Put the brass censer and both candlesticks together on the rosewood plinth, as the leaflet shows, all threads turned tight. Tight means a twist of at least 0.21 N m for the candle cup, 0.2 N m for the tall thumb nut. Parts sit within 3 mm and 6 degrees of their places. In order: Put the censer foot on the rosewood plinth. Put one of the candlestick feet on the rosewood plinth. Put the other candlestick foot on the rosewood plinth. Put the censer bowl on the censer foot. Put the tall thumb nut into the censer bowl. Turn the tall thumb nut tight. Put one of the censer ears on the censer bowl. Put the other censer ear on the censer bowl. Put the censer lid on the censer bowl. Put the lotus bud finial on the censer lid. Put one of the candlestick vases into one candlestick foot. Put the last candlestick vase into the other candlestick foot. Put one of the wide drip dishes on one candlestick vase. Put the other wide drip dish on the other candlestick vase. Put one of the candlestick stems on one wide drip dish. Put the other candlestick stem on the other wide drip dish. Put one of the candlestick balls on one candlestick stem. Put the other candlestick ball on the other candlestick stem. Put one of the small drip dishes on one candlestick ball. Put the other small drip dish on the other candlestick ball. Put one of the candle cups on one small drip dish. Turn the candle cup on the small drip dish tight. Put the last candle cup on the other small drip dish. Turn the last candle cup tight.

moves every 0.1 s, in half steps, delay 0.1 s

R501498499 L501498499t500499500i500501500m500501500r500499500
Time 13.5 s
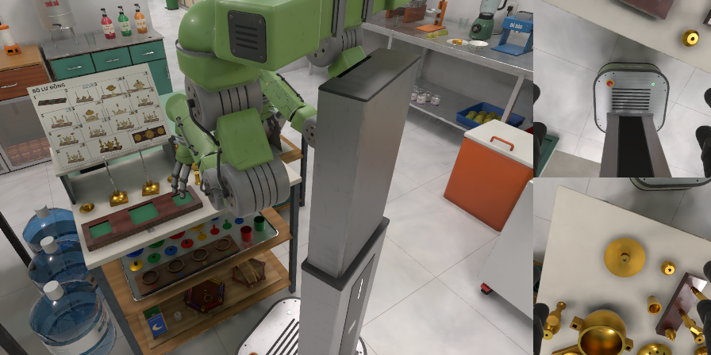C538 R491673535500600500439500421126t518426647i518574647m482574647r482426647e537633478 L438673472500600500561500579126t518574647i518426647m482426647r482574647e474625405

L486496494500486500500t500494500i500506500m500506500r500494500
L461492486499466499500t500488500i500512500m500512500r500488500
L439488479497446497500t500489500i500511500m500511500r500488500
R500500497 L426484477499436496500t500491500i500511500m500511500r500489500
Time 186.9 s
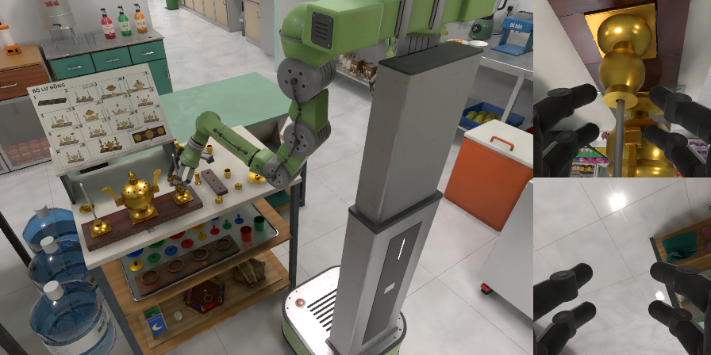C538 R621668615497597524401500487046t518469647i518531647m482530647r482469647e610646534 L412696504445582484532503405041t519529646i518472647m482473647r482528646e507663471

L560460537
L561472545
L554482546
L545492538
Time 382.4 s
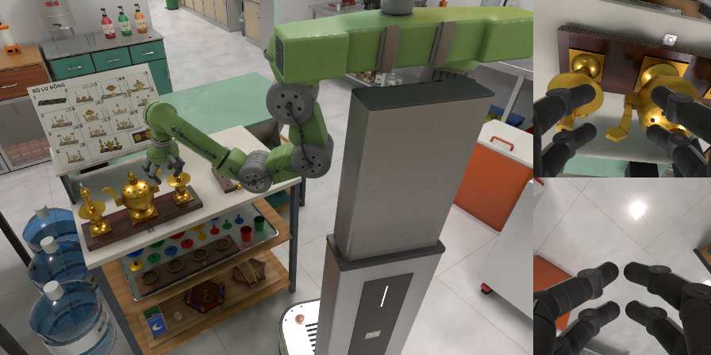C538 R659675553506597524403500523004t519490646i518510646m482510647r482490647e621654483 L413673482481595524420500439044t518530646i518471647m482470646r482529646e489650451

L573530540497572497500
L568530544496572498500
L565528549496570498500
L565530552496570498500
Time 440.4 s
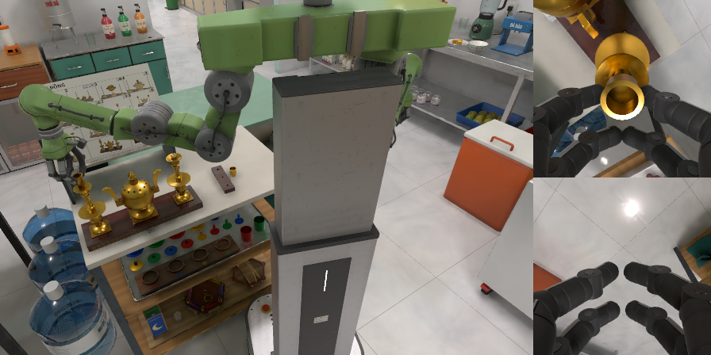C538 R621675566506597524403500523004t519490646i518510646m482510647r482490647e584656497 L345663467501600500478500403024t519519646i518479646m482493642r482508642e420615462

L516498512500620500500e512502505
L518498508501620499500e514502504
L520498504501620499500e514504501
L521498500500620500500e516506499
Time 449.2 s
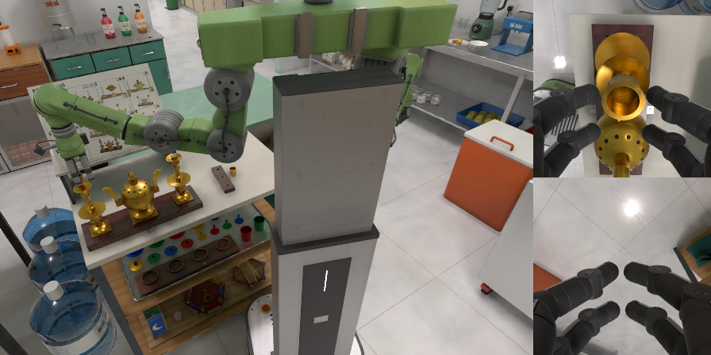C538 R621675566506597524403500523004t519490646i518510646m482510647r482490647e583655497 L353663468500600500440500580037t518527647i518474647m482474646r482526646e426622462

L486498505500380500500e486500505
Re497494497 L484498501500378500500e483500502
L485498498500378500500e484500501
L483498496500380500500e484502501
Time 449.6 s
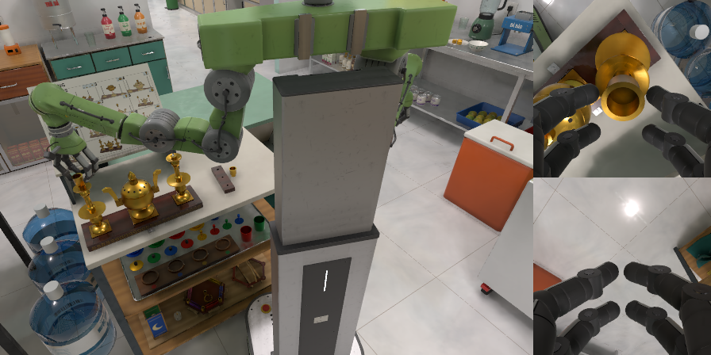C538 R622675567506597524403500523004t519490646i518510646m482510647r482490647e583655497 L350663470501600500400501507037t518527647i518474647m482474646r482526646e423622463

L485500492500382500500e485502498
L487498488500380500500e486498496
L491496484500380500500e490500495
L495498483500380500500e492502494
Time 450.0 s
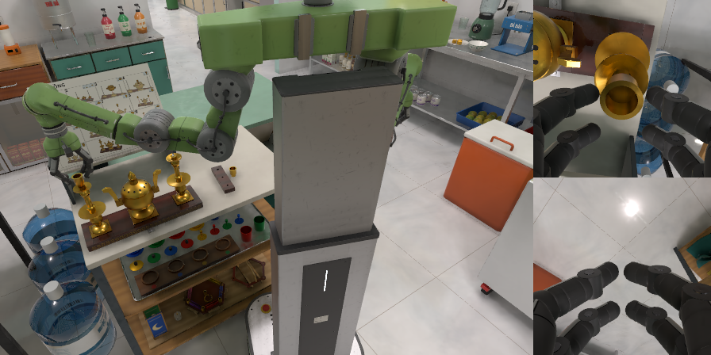C538 R621675566506597524403500523004t519490646i518510646m482510647r482490647e583655497 L346663469500600500429501429037t518527647i518474647m482474646r482526646e420622463

L497498481500380500500e496500493
L500500479500380500500e499498493
L504498480500380500500e502502493
L508498482500380500500e505504493
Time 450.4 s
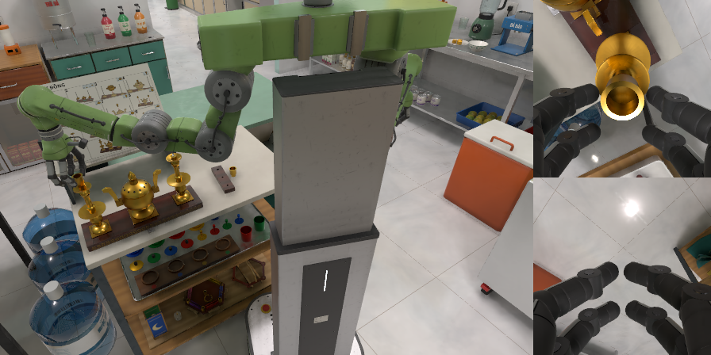C538 R621675566506597524403500523004t519490646i518510646m482510647r482490647e583655497 L345663465500600501507501400037t518527647i518474647m482474646r482526646e419622461

L511498482500380500500t500498500i500502500m500501500r500499500e507502493
L515498484500380500500t500495499i500507499m500507499r500493499e513500494
L513498488500410500500t500498500i500503500m500502500r500498500e510500496
L507498493500456500500t500495500i500505500m500504500r500496500e504500499
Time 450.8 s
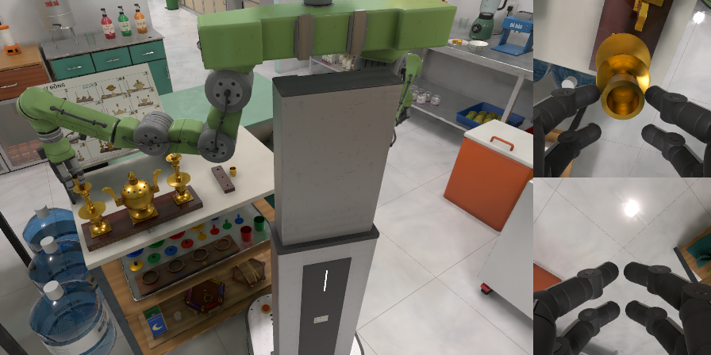C538 R621675566506597524403500523004t519490646i518510646m482510647r482490647e583655497 L346663462500600500580500440033t518525646i518476646m482476646r482524646e420622460

Li500499501m500503501r500497501
L501498499t500496500i500499500
Lt500501500m500504500r500496500
Lt500498499i500504499m500502499r500498499
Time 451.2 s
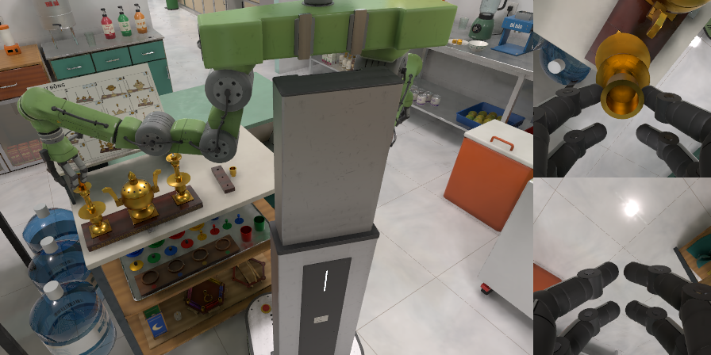C538 R621675566506597524403500523004t519490646i518510646m482510647r482490647e583655497 L347663462500600500590500456028t518521647i518477647m482481647r482519647e421622460

Lt500494499i500509498m500506498r500494498
Lt500491497i500514496m500510496r500490496
Lt500490497i500514496m500511496r500489496
Lt500490496i500514495m500508497r500492497
L499498501500530500500t500490497i500514496
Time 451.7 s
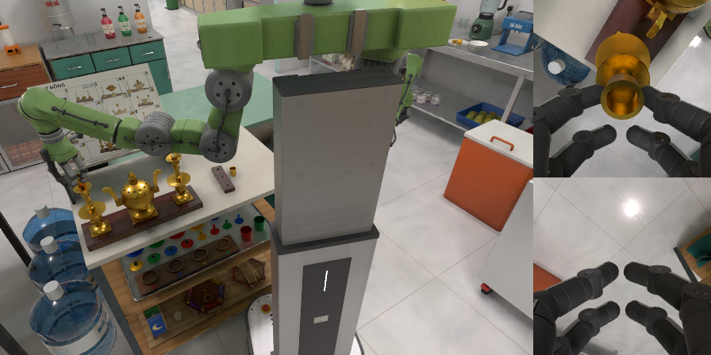C538 R621675566506597524403500523004t519490646i518510646m482510647r482490647e583655497 L347663462500600500590500456024t518520646i518480646m482490643r482510643e421622460

L494498505500576500500m500502500
L491498511500608500500r500499500
L491498514500618500500
L495500515500618500500
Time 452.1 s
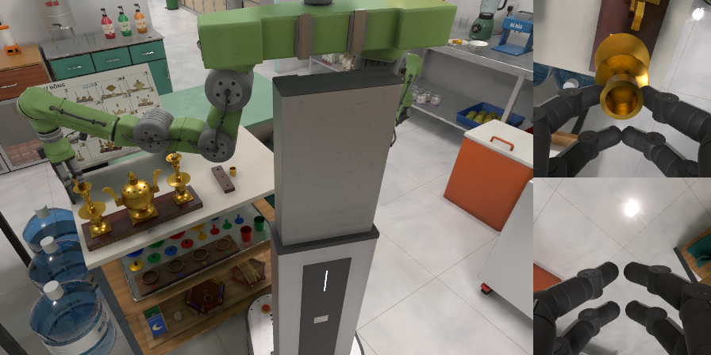C538 R621675566506597524403500523004t519490646i518510646m482510647r482490647e583655497 L346663463500600500562500422024t518519646i518480646m482493643r482507642e420620460

L499498517501620501500
L505498517501620501500
L509500516500620500500e507496507
L512500513500620500500e507504507
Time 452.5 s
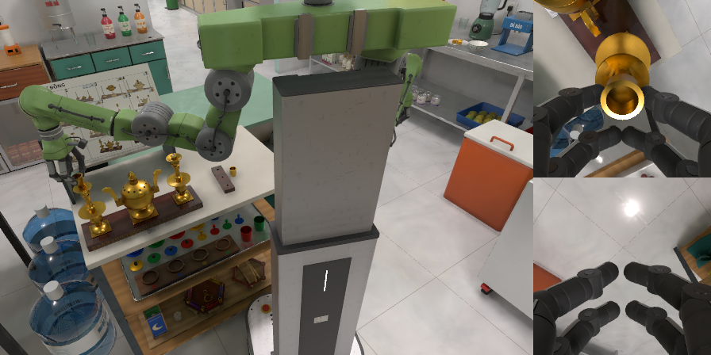C538 R621675566506597524403500523004t519490646i518510646m482510647r482490647e583655497 L345663467500600500482500402024t518519647i518480647m482493643r482507643e420615462

L513498512500620500500e510506505
L516498509501620501500e514504504
L519498507501620501500e515506502
L520498501500620500500e517504501
